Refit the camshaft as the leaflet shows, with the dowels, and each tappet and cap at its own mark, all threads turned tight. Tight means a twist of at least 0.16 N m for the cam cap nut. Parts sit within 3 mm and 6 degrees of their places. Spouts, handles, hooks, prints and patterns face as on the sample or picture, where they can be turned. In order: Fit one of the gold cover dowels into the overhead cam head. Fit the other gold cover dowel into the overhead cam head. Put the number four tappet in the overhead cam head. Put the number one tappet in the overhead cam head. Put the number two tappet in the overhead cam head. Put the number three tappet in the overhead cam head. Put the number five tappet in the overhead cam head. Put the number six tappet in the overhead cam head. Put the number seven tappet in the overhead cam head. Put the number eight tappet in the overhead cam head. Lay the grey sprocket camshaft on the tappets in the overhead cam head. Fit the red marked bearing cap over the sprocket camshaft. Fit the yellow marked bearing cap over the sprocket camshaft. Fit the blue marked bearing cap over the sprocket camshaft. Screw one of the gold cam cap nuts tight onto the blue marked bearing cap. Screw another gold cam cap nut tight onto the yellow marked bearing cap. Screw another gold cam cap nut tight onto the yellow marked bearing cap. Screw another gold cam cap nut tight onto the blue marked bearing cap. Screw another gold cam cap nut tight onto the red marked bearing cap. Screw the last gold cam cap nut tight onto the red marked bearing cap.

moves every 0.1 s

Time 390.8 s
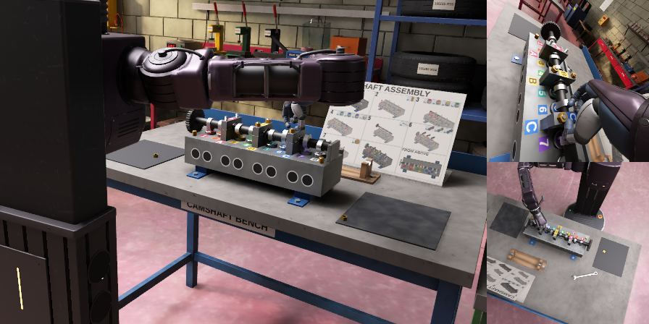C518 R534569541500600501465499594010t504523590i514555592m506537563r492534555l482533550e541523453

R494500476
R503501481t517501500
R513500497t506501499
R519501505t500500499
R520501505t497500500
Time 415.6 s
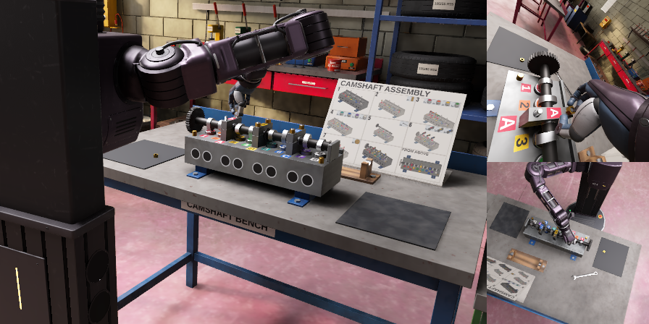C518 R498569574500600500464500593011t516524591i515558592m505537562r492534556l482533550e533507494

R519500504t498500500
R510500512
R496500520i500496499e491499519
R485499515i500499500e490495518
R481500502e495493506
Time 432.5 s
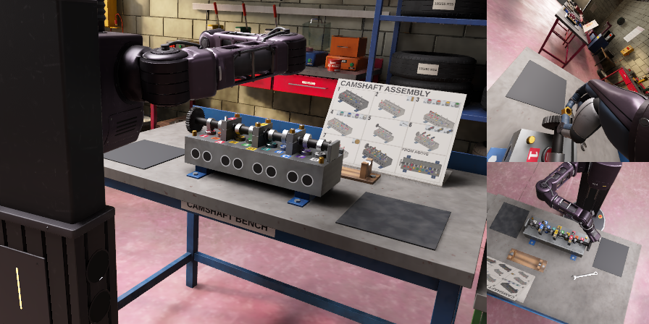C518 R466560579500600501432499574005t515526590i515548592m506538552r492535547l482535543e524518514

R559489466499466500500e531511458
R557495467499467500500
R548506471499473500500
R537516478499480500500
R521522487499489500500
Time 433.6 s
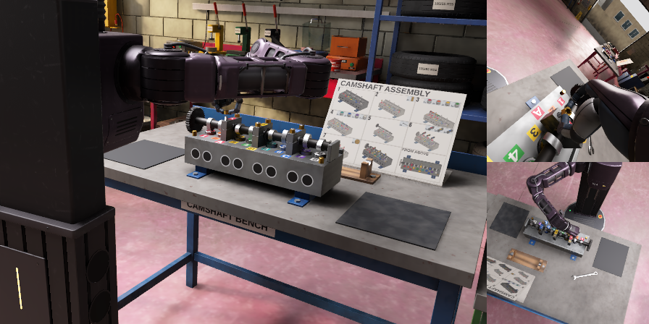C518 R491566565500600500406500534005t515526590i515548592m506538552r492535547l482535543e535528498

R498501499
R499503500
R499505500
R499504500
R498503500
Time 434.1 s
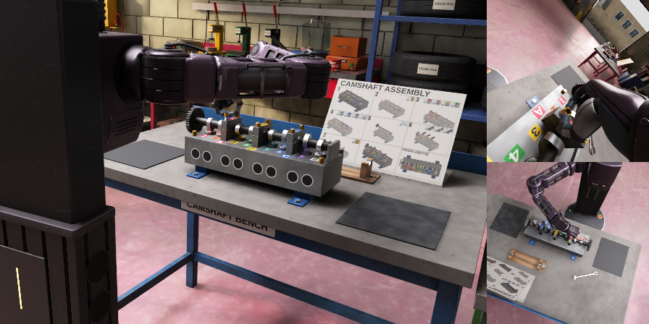C518 R491568565500600500406500534005t515526590i515548592m506538552r492535547l482535543e535529498

R498503499
R499504499
R499503499
R499502500
hold
hold
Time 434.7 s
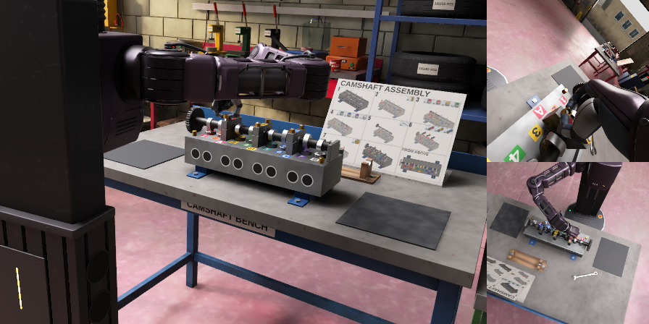C518 R490569565500600500406500534005t515526590i515548592m506538552r492535547l482535543e535530498

R499500500500504500500t500510496i502490494r499501500
R500500500500510500500t500511495i502489493
R500500500500520500500t501512495i503488493e506494487
R500500499500530500500
R500500499500540499500
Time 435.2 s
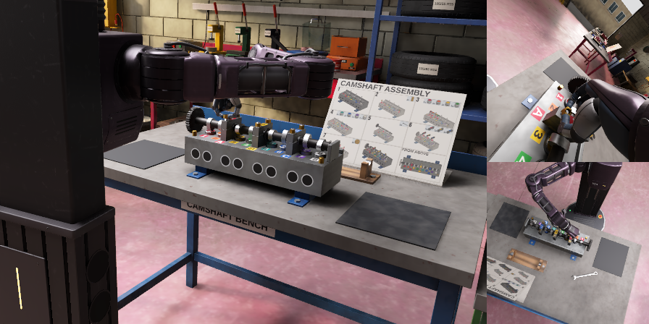C518 R491569565500600500417500556005t514526590i515548592m506538552r491536547l482535543e537528493

R501500499500547499500
R501500499500550500500
R501500499501550501500
R500500499501545500500e499493503
R500499499500538500500
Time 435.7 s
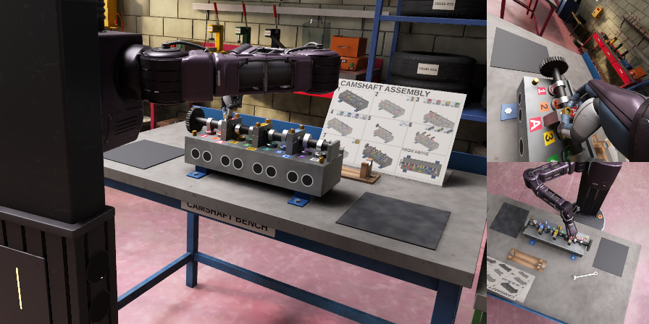C518 R491569565500600500483500599004t514526591i515548592m506538552r491536547l482535543e538524489

R500499499500524500500
hold
hold
hold
R499498499t500506497i501493496
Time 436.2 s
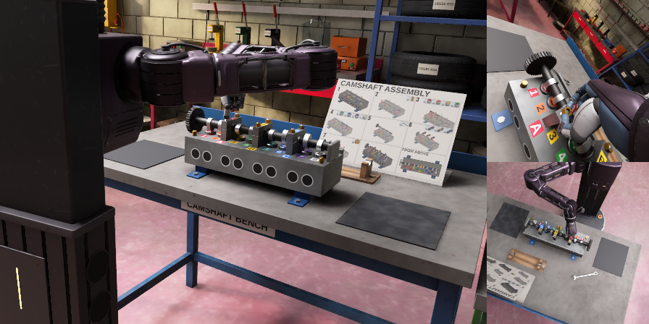C518 R491569565500600500504500600004t515526591i515548592m506538552r491536547l482535543e537523491

R499496498500496500500t499500500i500499500
R498496498500478500500t500498500i500502500
R498497498500461500500t500495500i500504499
R500498496500466500500t500495500i500504499
R502499493501483500500t500498500
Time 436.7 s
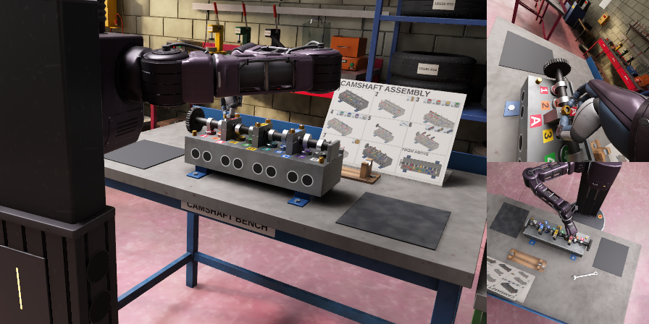C518 R492568564500600500466500594012t514522591i515555592m506538552r491536547l482535543e539524488

R508499493
R513499496i500498499
R507500508i500496498
R496500520i500495498e494495519
R486500517i500500499m500499503r500500501l500499502e493495521
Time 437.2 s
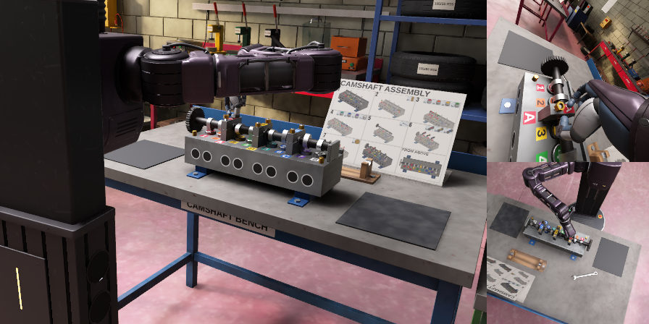C518 R494568567500600500464500593011t514522591i515553591m506538552r491536547l482535543e539524488

R483500504t500501500i500502500m500499505r501497503l500498503
R482500495r500498505l501498505
R479500494m500500505r500499504
R484500486t507501500m500499503
R493501477t511502499r500500502l500500501
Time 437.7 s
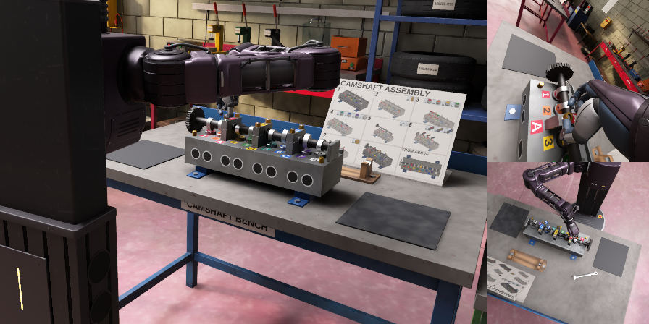C518 R488568564500600500464500593011t512522591i515556591m506537559r491534552l482533548e538523491

R505501484t511503498
R515500497t502501499m500500502r500500502l500500501
R519500504t499500500l500500501
R520500504t497499500
R511500511i500496499r500500501
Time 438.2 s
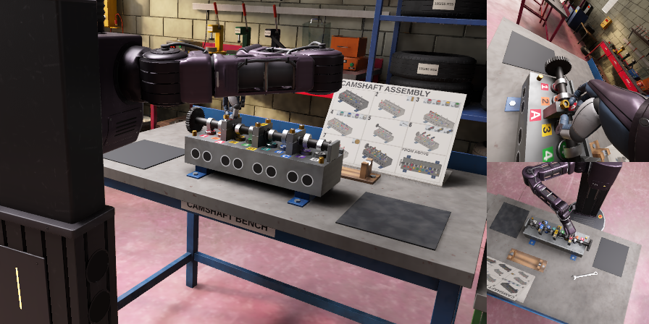C518 R495569563500600500464500593011t515524590i515557592m506536561r491534554l482533549e539524485

R497500520i500495499
R485499517i500498500m500500501l501500501
R482500503i500500501
R481499495i500501500
R479499494t504501500
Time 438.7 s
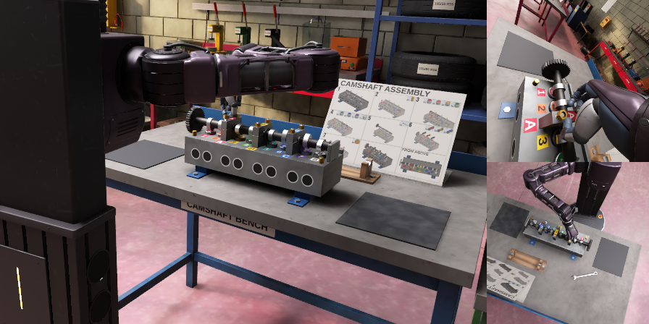C518 R491569567500600500465500594010t506523590i515555592m506536562r492534555l482533550e538524490

R484500486t508501501e501497496
R493500476
R503499482t513503499
R514500497t503501499
R519501504t499500499
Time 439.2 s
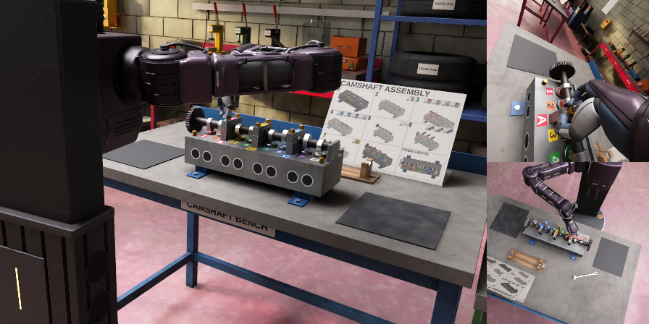C518 R490568561500600501464499593009t517524591i515555591m506536562r492534555l482533550e539523486

R521501505t497499500
R514502512
R499501521i500496499
R485499516
R481499503
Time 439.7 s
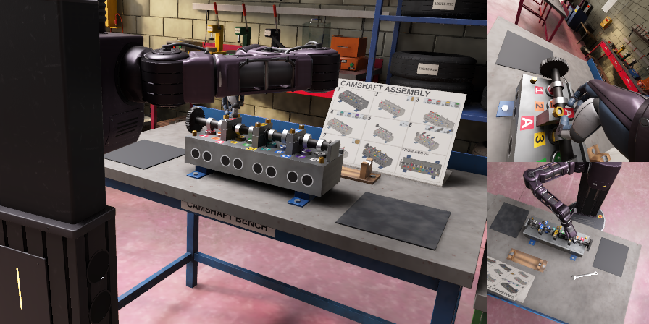C518 R492569568500600500464500593011t513523591i515555591m506536562r492534555l482533550e538524490

R481499495
R479499494t504501500
R485499486t508502500
R494500477t512503499
R506500484
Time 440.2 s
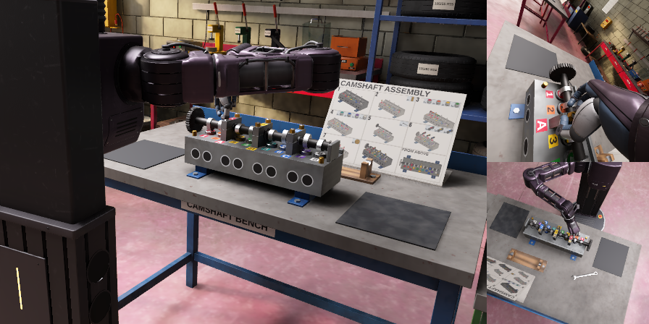C518 R488569563500600500464500593010t515523591i515555591m506536562r492534555l482533550e538524489

R515500497t501501499e504499487
R519500504t498500500e501497494
R521500505i499500501
R515502512
R499501521i500496499
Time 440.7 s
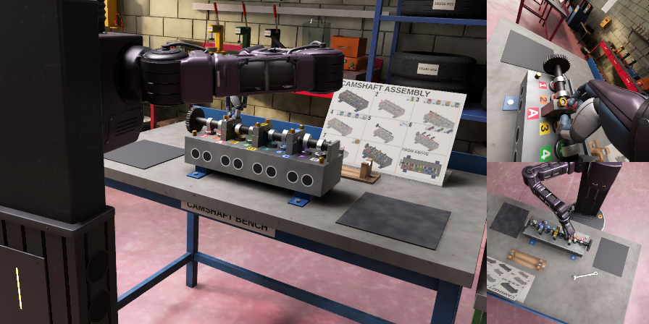C518 R495569564500600500464500593010t515524590i514556592m506536562r492534555l482533550e539523485

R486499516
R481499503i500500499
R481500495
R479500494
R484500486t507500500
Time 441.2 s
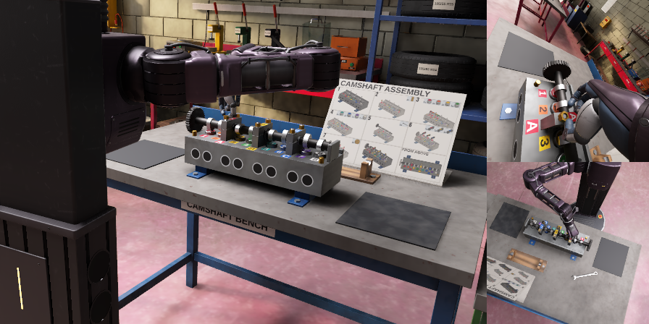C518 R490569566500600501465500594010t504523590i514555591m506536562r492534555l482533550e538523491

R493501476t511501500
R503501483t513502499
R514500497t503501500
R518500508t499500500
R519500510i500499500
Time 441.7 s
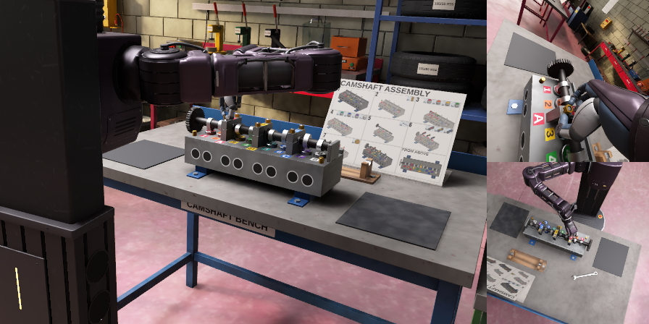C518 R491569562500600501464500593011t516524590i515558592m506536562r492534555l482533550e539524486

R515501506i500497500
hold
hold
hold
hold
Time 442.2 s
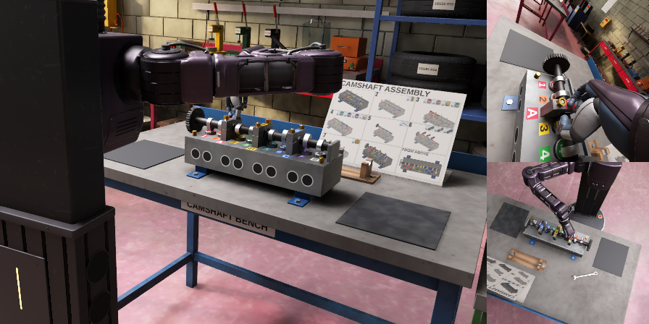C518 R496569564500600500464500593010t515523590i515555592m506536562r492534555l482533550e539524485

R495499509
R490499516
R485499511
R484499499e498494505
R481499494e499495503
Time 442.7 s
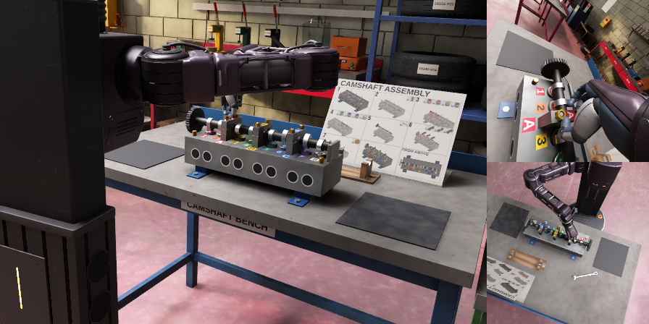C518 R492569567500600500465500593011t510523591i515555592m506536562r492534555l482533550e538523490

R479499494
R485500485t507502500
R495500477t511503499
R508500485t506503498
R516500498t500501499
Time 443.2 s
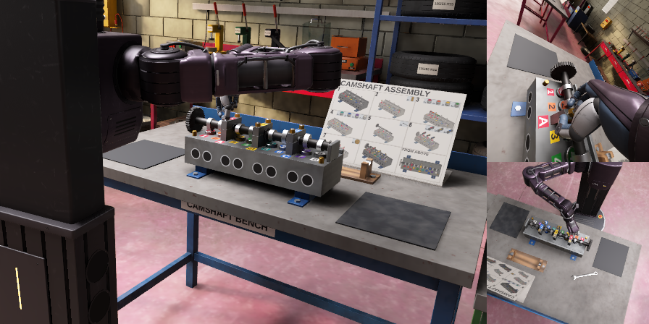C518 R490569561500600501464499593009t517524590i515555592m506536562r492534555l482533550e539523486

R519501504t498500500
R520501505
R511501512
R496500520i500496498
R484499515i500499500
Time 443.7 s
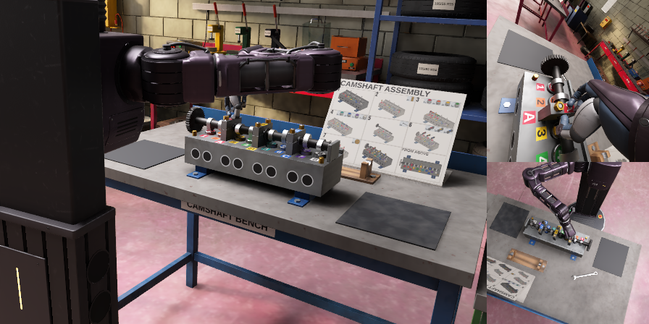C518 R494569567500600500464500593009t515523591i515555591m506536562r492534555l482533550e539524488

R482499502
R481499495
R479500494
R485500485t508501500
R494500477t512502499
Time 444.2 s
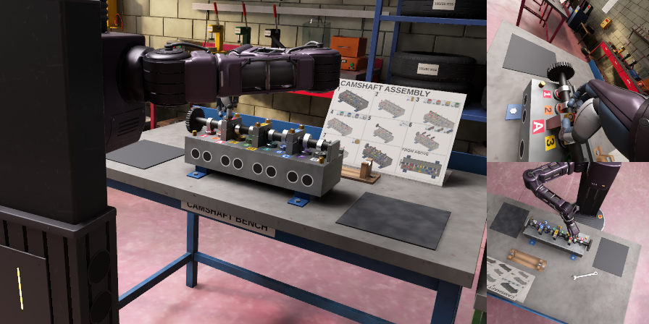C518 R488569564500600500464500593011t513522591i514555592m506536562r492534555l482533550e538523491

R507500485t508503498e506499480
R516500498t501501499
R520500504t498500500
R520501504
R510501512i500496498
